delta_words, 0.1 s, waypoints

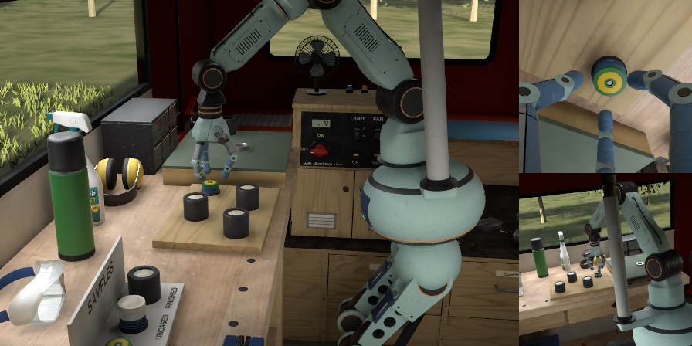R -123 532 1529, 0 100 1, -99 0 11, 51, tips 0 -34 147, 29 17 147, -29 17 147. Base. Camera 609, 0 33 94, 100 0 0

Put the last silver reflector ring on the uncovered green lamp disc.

R right 9 up 49 away 35 tipaway 0 open 2t500499500i501501500m499500500 B500500500
